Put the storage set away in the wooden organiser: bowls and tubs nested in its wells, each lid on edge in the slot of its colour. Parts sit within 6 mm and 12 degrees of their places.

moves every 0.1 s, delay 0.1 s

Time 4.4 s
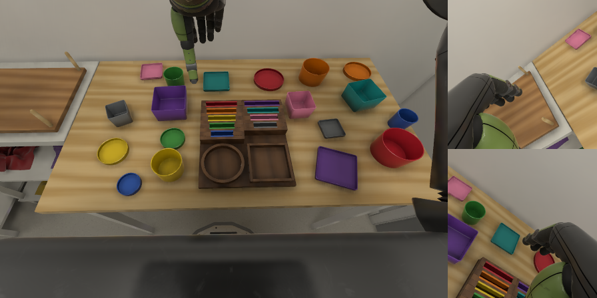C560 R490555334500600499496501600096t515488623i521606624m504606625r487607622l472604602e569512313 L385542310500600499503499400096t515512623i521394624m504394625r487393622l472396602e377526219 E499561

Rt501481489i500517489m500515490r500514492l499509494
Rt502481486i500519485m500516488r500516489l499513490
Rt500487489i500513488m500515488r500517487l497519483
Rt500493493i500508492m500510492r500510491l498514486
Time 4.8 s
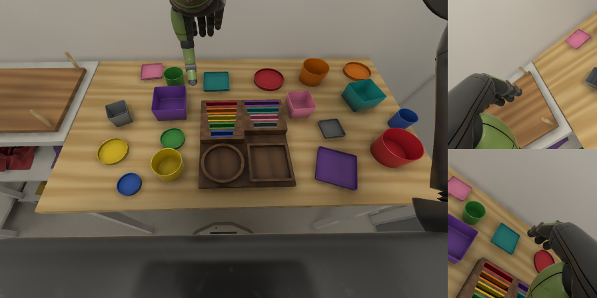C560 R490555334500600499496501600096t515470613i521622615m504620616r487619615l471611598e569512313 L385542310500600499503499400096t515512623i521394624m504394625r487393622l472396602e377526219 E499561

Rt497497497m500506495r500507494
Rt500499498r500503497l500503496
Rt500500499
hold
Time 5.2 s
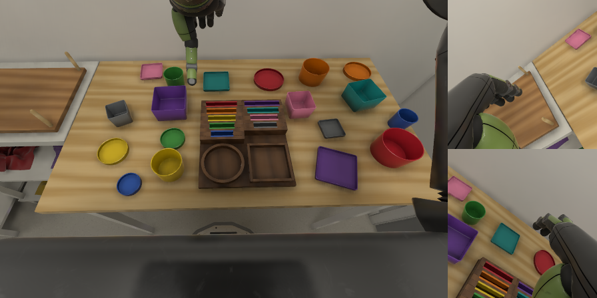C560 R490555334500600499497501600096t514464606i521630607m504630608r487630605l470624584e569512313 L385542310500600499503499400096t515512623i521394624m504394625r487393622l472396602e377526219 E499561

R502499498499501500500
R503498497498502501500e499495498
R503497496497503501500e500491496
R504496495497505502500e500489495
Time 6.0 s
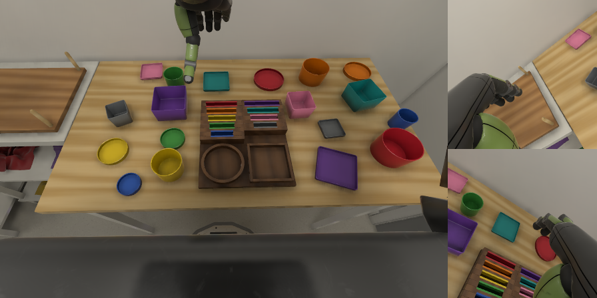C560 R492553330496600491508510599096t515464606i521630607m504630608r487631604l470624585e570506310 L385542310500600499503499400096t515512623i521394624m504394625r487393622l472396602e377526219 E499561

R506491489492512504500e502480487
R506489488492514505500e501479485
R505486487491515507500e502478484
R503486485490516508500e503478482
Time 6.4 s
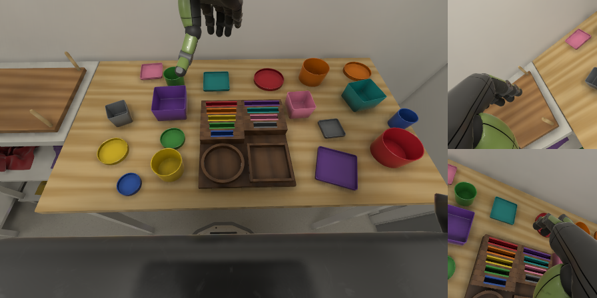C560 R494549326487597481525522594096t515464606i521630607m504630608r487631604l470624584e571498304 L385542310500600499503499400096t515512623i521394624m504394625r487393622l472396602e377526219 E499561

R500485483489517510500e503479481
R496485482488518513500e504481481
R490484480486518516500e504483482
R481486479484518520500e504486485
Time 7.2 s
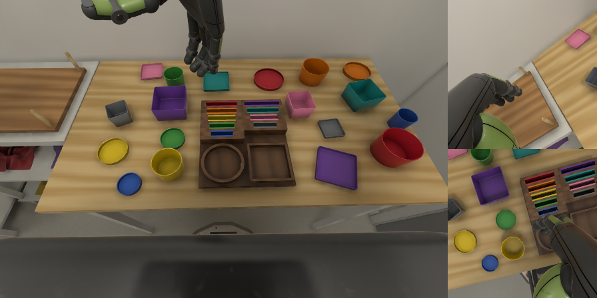C560 R477537310428558462537578551096t515464606i521630607m504630608r487631604l470624584e577485292 L385542310500600499503499400096t515512623i521394624m504394625r487393622l472396602e377526219 E499561

R467491497481514529500e506512511
R471490503480515529500e506514512
R476488509480517528500e506515513
R481489515481519526500e506517514
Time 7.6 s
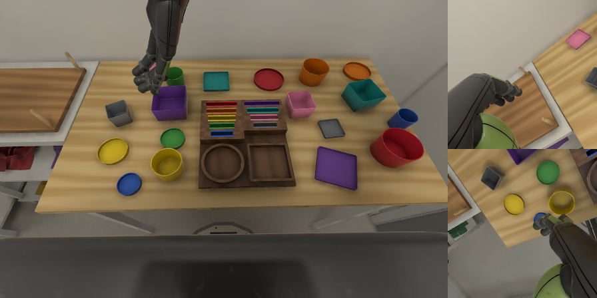C560 R462531310405512471507598518096t515464606i521630607m504630608r487631604l470624584e579489295 L385542310500600499503499400096t515512623i521394624m504394625r487393622l472396602e377526219 E499561

R487490521480522525500e505517513
R494493528480524524500e505518513
R501497534480526522500
R508501538479527520500
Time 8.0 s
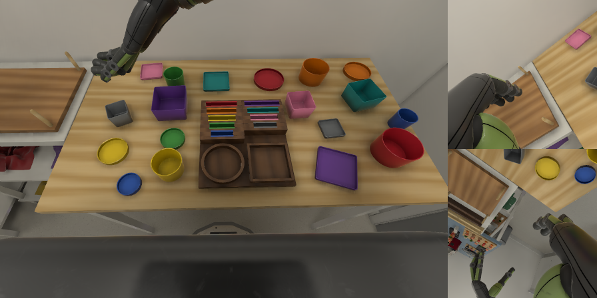C560 R457526322404474507473596492096t515464606i521630607m504630608r487631604l470624584e582497301 L385542310500600499503499400096t515512623i521394624m504394625r487393622l472396602e377526219 E499561

R515506543479529518500
R523509548479532517500e505519510
R531512553478534517500
R540515560476538517500e505524512
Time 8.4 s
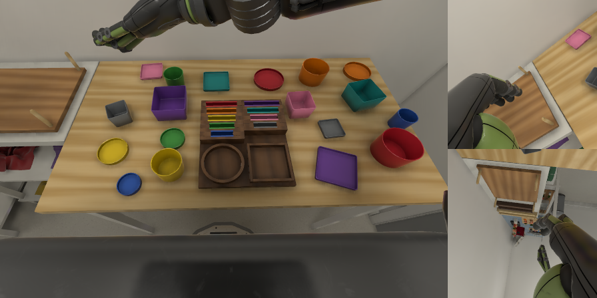C560 R464528344427462557443580482096t515464606i521630607m504630608r487631604l470624584e584504305 L385541310500600499503499400096t515512623i521394624m504394625r487393622l472396602e377526219 E499561

R550515568473542519500e504526512
R559515573470543521500e504530512
R563515572469541522500e504530510
R563515563469537522500e502528509
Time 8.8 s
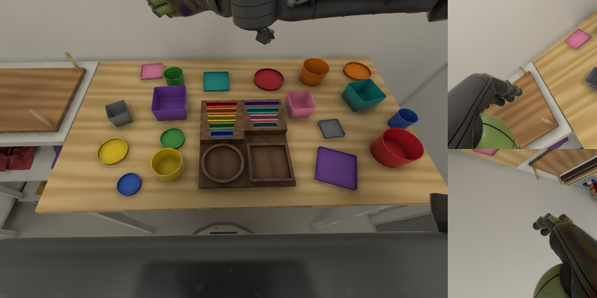C560 R488536376485484598416555496096t515464606i521630607m504630608r487631604l470624584e587516310 L385542310500600499503499400096t515512623i521394624m504394625r487393622l472396602e377526219 E499561

R561518552470533523500e502529508
R556521540471529523500e502526506
R551527530471525522500e502524504
R547530521472522522500e503524503
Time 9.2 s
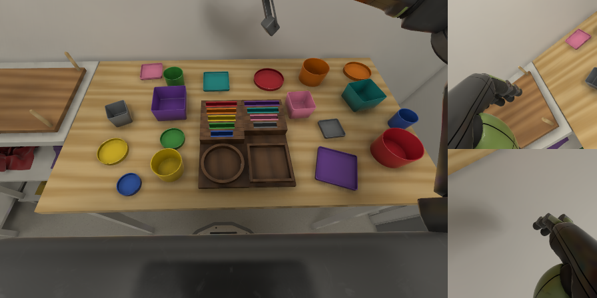C560 R514548397529532590406529520096t515464606i521630607m504630608r487631604l470624584e588528313 L385542310500600499503499400096t515512623i521394624m504394625r487393622l472396602e377526218 E499561

R543532513473520521500e502523503
R538532507474518520500e503520501
R532532503475515520500e501520501
R528529499477513520500
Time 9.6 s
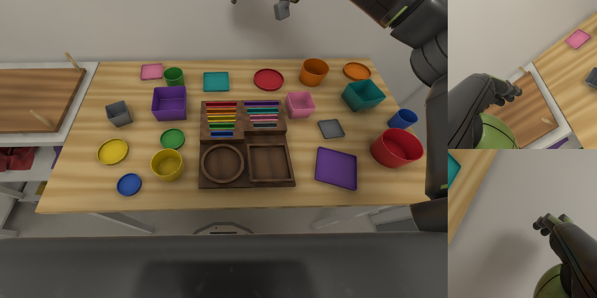C560 R531564402535574558409513538096t515464606i521630607m504630608r487631604l470624584e589539314 L385542310500600499503499400096t515512623i521394624m504394625r487393622l472396602e377526218 E499561

R524527495479512518500
R520522494481511517500
R516521493482509516500
R514518494485507515500
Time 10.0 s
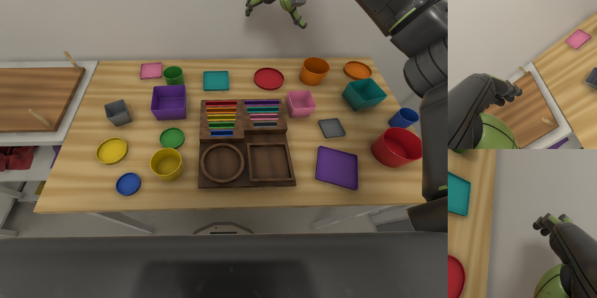C560 R540576399519595525414504551096t515464606i521630607m504630608r487631604l470624584e591544314 L385541310500600499503499400096t515512623i521394624m504394625r487393622l472396602e377526219 E499561

R512515494487506513500
R510511494489505510500
R508508494491504509500
R505506495494503507500
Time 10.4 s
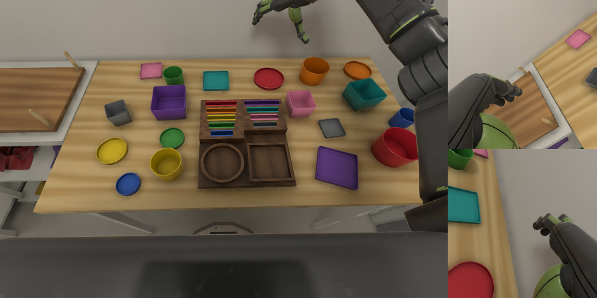C560 R543582396503600506418499558096t515464606i521630607m504630608r487631604l470624584e592548314 L385541310500600499503499400096t515512623i521394624m504394625r487393622l472396602e377526218 E499561

R504505496496502505500
R503502498498501503500
hold
hold
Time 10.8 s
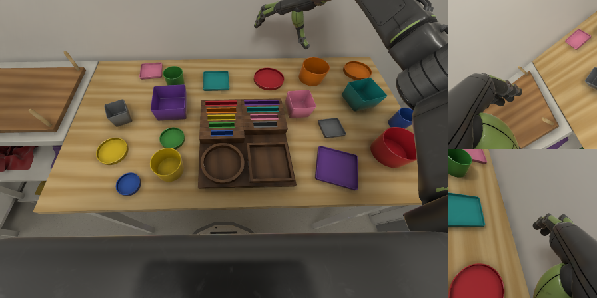C560 R544584395496600500420497560096t515464606i521630607m504630608r487631604l470624584e592550313 L385541310500600499503499400096t515512623i521394624m504394625r487393622l472396602e377526218 E499561

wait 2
R501498498
R502498498
R502498498
hold
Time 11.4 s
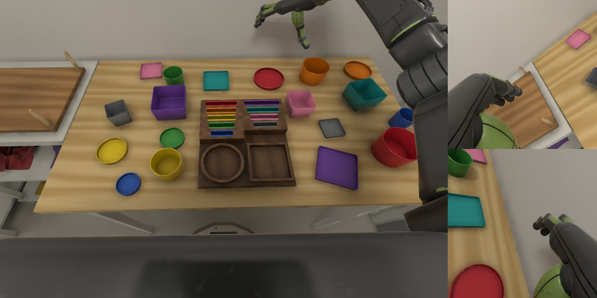C560 R544584395497600500420497560096t515464606i521630607m504630608r487631604l470624584e592550313 L385541310500600499503499400096t515512623i521394624m504394625r487393622l472396602e377526218 E499561

hold
hold
R501505499t500507508i500488510m500488510r500488510l502489511
R501513499t500512510
R502527499i500487510m500489510r500488509l502490509
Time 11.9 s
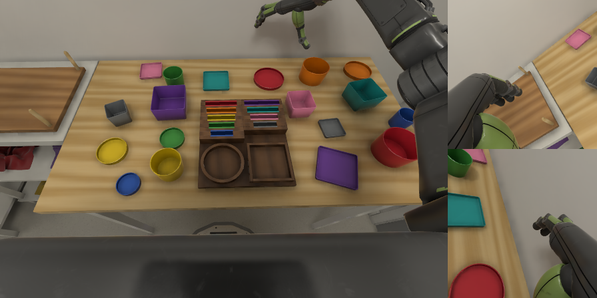C560 R544585395497600500420497560096t515465607i521628609m504628610r487629606l470622587e593551313 L385541310500600499503499400096t515512623i521394624m504394625r487393622l472396602e377526219 E499561

R502537499t500509505m500495503
R502543499t500505503m500496503r500496503
R501540499500500500500t500502502m500499500
R501531499t500498498i500495502m500497501l499503498
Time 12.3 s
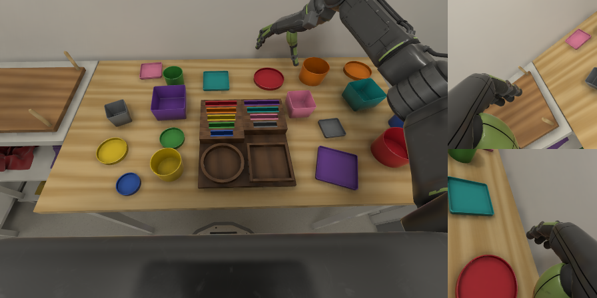C560 R545600395497600500420497560096t515478617i521615619m504617619r487617616l473609599e593558312 L385541310500600499503499400096t515512623i521394624m504394625r487393622l472396602e377526219 E499561

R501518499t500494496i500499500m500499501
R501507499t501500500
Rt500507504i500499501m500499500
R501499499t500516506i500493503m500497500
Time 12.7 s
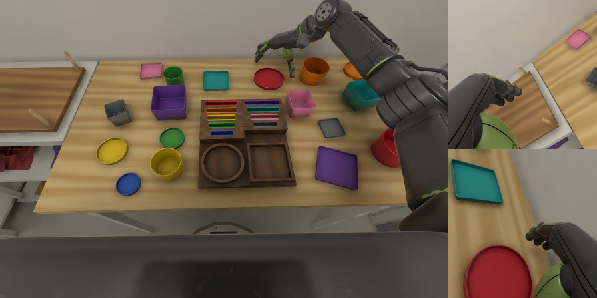C560 R545609395497600500420498560096t515475615i521613619m504615620r487615617l472612597e592563311 L385541310500600499503499400096t515512623i521394624m504394625r487393622l472396602e377526218 E499561

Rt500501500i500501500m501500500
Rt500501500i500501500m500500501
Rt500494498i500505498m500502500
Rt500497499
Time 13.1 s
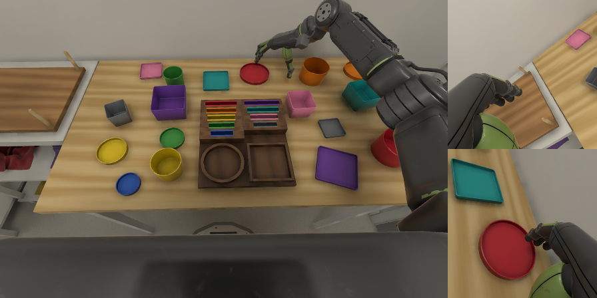C560 R545609395497600500420497560096t515482619i521612620m504614620r487615617l472612597e592563311 L385541310500600499503499400096t515512623i521394624m504394625r487393622l472396602e377526219 E499561

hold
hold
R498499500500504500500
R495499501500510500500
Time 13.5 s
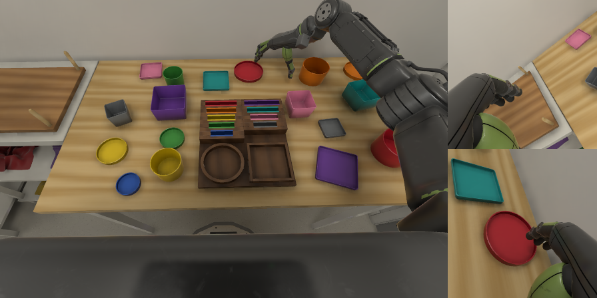C560 R545609395497600500420498560096t515480618i521614619m504615620r487615617l472612597e592563311 L385541310500600499503499400096t515512623i521394624m504394625r487393622l472396602e377526219 E499561

R490499504500518500500
R486499506500524500500
R482499508500529500500
R482499509500531500500
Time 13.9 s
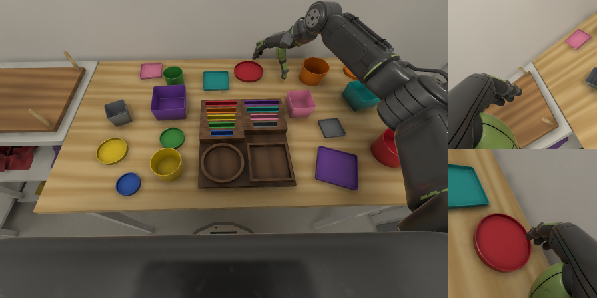C560 R540609397497600500437498578096t515480618i521614619m504615620r487615617l472612597e592563311 L385541310500600499503499400096t515512623i521394624m504394625r487393622l472396602e377526219 E499561

R481499509500532500500
R481499508500532500500
R482499508501531500500
R484499508501528500500
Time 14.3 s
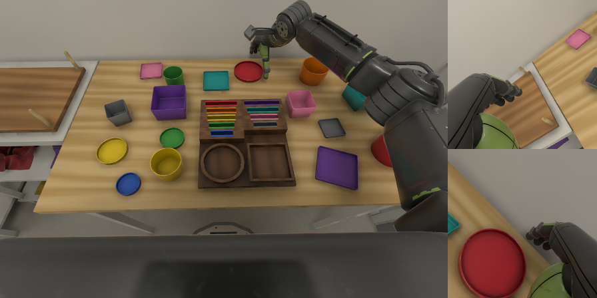C560 R531609401498600501484499599096t515480618i521614619m504615620r487615617l472612597e581562315 L385541310500600499503499400096t515512623i521394624m504394625r487393622l472396602e377526219 E499561

R488499505500521500500e472494507
R493498503500513500500
R498498501500506500500
R500500499500502500500
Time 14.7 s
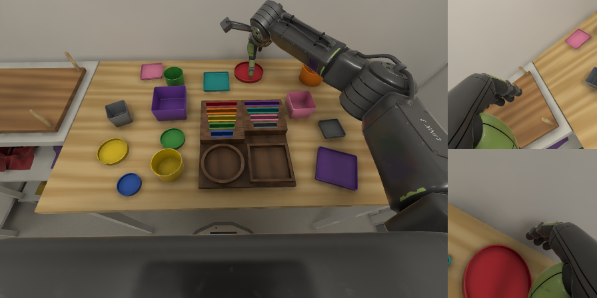C560 R527610403499600502510499599096t515480618i521614619m504615620r487615617l472612597e574561317 L385542310500600499503499400096t515512623i521394624m504394625r487393622l472396602e377526218 E499561

R502499499
hold
R501500499
R500504500
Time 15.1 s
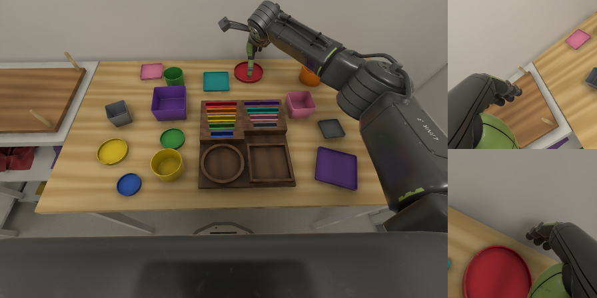C560 R526610403499600502512499599096t515480618i521614619m504615620r487615617l472612597e573561317 L385542310500600499503499400096t515512623i521394624m504394625r487393622l472396602e377526218 E499561

R499509500
R499516500
R498520500500500501500
R499518499
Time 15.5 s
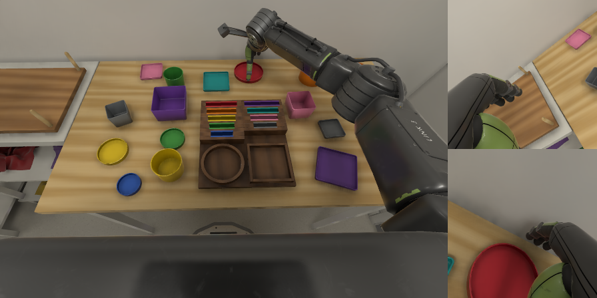C560 R526616404499600501512499599096t515480618i521614619m504615620r487615617l472612597e571563317 L385542310500600499503499400096t515512623i521394624m504394625r487393622l472396602e377526218 E499561

R500511499
R502505499501500500500
R501501499
hold
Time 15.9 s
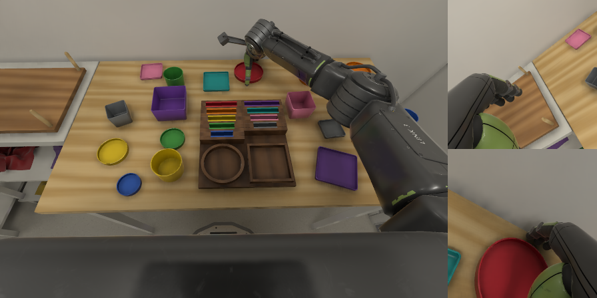C560 R525620404498600502512498599096t515480618i521614619m504615620r487615617l472612597e570566316 L385542310500600499503499400096t515512623i521394624m504394625r487393622l472396602e377526218 E499561

R501499499t500504503i500494504m500494504r500494504l500495504
Rt500511506i500488506m500488505r500488505l500490507
Rt500512505i500487505m500488504r500488504
Rt500506503i500493503m500495502r500495501l500494504
Rt500501500i500501500m500497501r500497500l500497502
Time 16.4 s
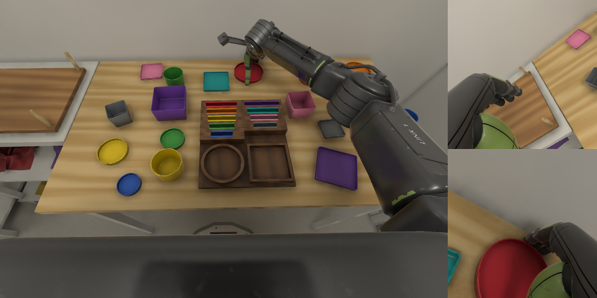C560 R525620404498600502512498599096t515485622i521607624m504607624r487605621l472604602e570566316 L385542310500600499503499400096t515512623i521394624m504394625r487393622l472396602e377526218 E499561

Rt500504501i500499500r500497500l500498501
Rt500511503i500496501m500496501
Rt500515504i500494502m500495501
Rt500510504i500497501m500497501
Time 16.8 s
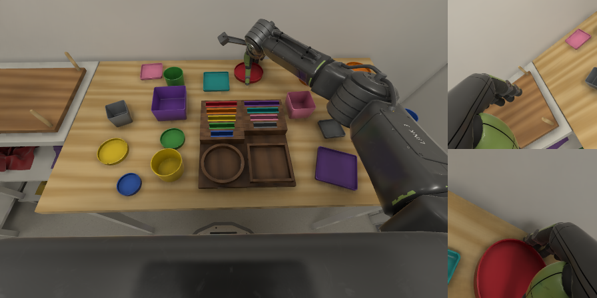C560 R525620404498600502512498599096t515484621i521607624m504605625r488601621l472601604e570565316 L385542310500600499503499400096t515512623i521394624m504394625r487393622l472396602e377526218 E499561

Rt501510504m500498500
hold
hold
hold
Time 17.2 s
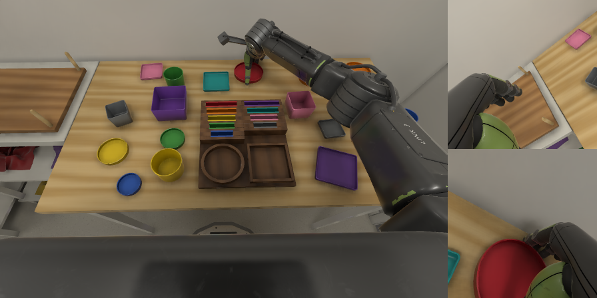C560 R525620404498600502512498599096t515485622i521607624m504605625r488601622l472601604e570565316 L385542310500600499503499400096t515512623i521394624m504394625r487393622l472396602e377526218 E499561

hold
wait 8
R500492498500499499500
R499484495501497498500
R495476489504491493500t499510503i500496501
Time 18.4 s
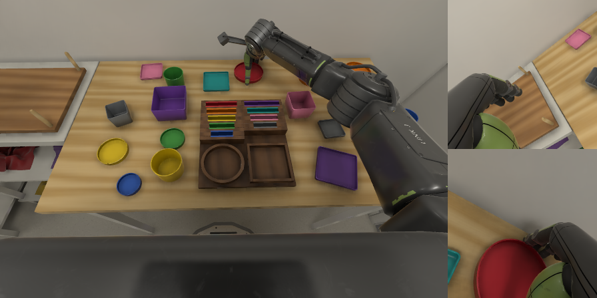C560 R525619404499600502512498599096t515485622i521607624m504605625r488601622l472601604e570565316 L385542310500600499503499400096t515512623i521394624m504394625r487393622l472396602e377526218 E499561

R491475481507484488500t499511503m500497500e519488500
R487480476509479484500t500513503i500495501
R487486474510477483500t501514503
R487489473510477483500t501515504m500496501
